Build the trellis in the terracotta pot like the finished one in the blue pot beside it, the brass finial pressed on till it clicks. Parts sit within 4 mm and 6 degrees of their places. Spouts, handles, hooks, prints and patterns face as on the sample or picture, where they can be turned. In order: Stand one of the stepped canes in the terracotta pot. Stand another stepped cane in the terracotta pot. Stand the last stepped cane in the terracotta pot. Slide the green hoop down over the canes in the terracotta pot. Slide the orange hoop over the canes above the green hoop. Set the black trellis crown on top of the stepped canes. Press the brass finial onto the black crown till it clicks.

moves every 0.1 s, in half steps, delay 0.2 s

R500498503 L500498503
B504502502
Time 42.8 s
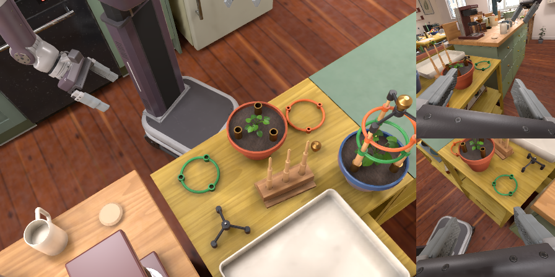C559 R406704411565576490490496401094e376593426 L500708490458518411417533545094e539631539

B514508506
B526516512
B537523518
B545527521
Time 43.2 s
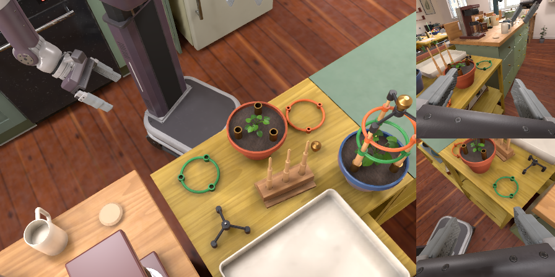C559 R410704410565575491491496400094e379593426 L503707491460519410417533544094e542631540

B549529523
L500500500 B548529523
B543527521
B535521516
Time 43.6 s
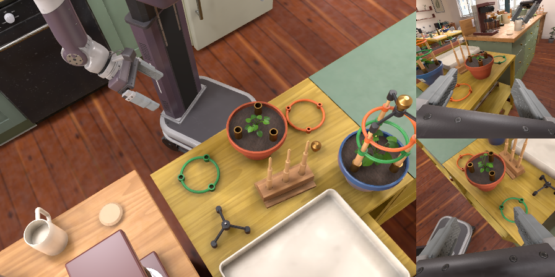C559 R444704408565576496497496400094e407593422 L531708494466518408414532539094e562631546

B524514511
B511507505
hold
hold
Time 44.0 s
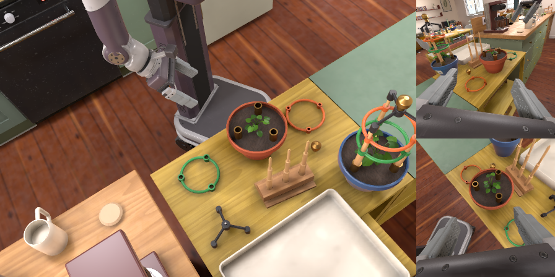C559 R465704409565576498502496400094e430593420 L548708498469518407412532535094e580631551

hold
hold
hold
hold
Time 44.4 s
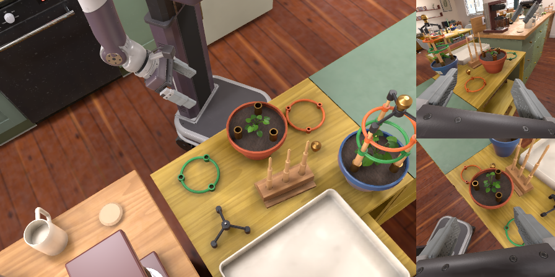C559 R463704408566575498502496400094e431593420 L546708498470518407412533535094e580631552

hold
hold
R510500487500504503460
R525502469503510508460
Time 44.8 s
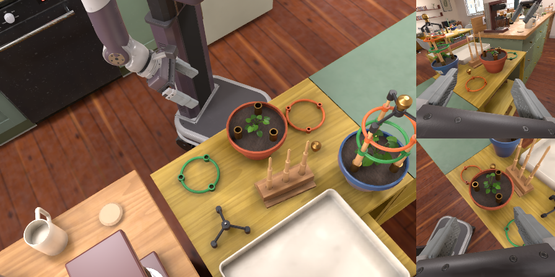C559 R465704408565576498502496400094e432593420 L547708498470518407412532535094e580631552

R546504444506518514460
R561506426505524518478
R568506418505526521500
R570506417506526520500
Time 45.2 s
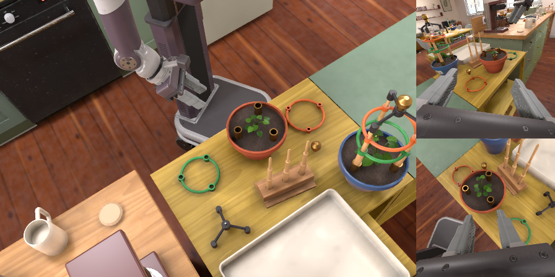C559 R471705399559581495492499400032e440592418 L547708498470518406412533535094e580631552

R568506416506528520500
R564504417505528521500
R558504426503524520500
R550502437503520517500
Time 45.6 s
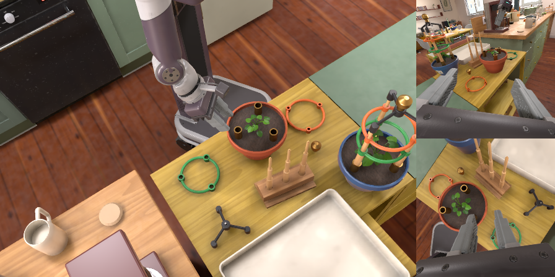C559 R486707380543589489472502404032e459592414 L547708498470518407412532535094e580631552

R535500456503516511500
R521498473502510507500
R507498487
hold
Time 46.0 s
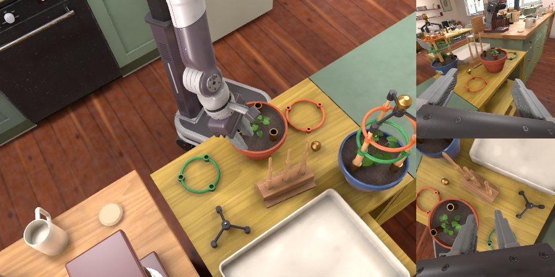C559 R496708367532594487460501409032e471595411 L547708498470518407412532535094e580631552

hold
hold
hold
hold
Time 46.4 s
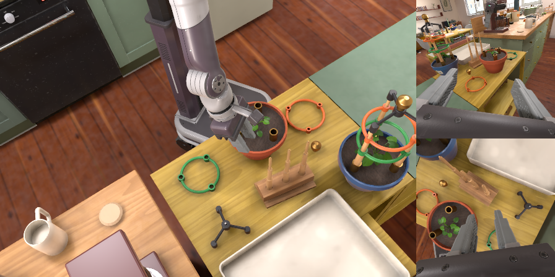C559 R496708366531594486459500409032e472596411 L547708498470518407412532535094e580631552

R499498504
R497496506
hold
R499498504
hold
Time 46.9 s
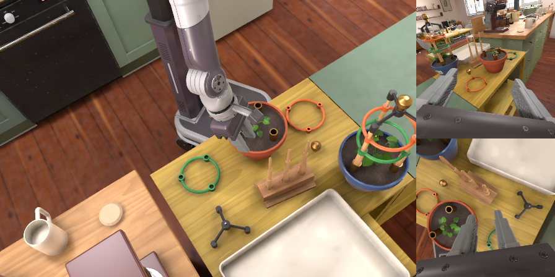C559 R496708366531594486459500409032e472596411 L547708498470518407412532535094e580631552

hold
R506506497
R515516490
R524526484
R529532481
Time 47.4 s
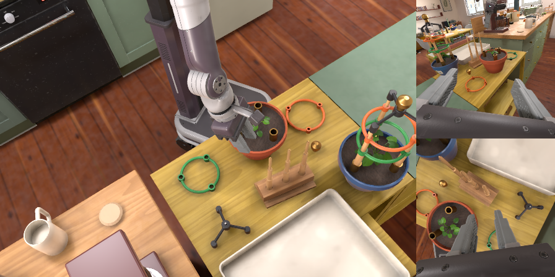C559 R497709366531594486459500409032e472597411 L547708498470518407412532535094e580631552

R532532481
R532528487
R530524490
R525520491
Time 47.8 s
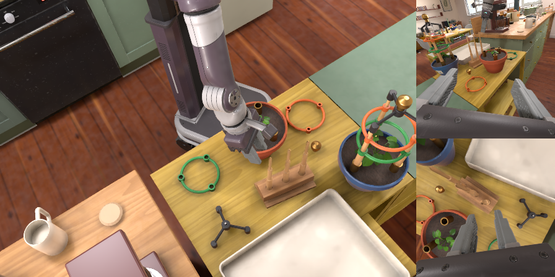C559 R504717361531594487459500409032e477604407 L547708498470518407412532535094e580631552

R517512494
R508508497
hold
hold
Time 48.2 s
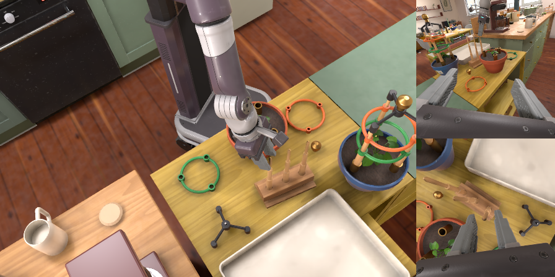C559 R509721359531594486459500409032e480610406 L547708498470518407412532535094e580631552

hold
hold
R500498503500500500468
hold
hold
